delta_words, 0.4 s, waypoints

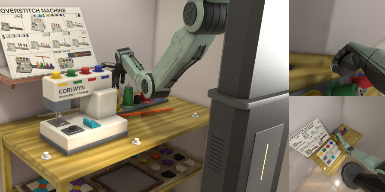R -122 531 1699, -4 99 10, -15 -10 98, 7, tips 20 42 148, 31 66 150, 8 70 150, -13 52 68. Base. Camera 615, 2 31 95, 100 -6 0

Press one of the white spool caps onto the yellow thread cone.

R right 5 up 44 near 29 ccw 2 close 7t501512496i499494498m500493497r500500500 B500500500
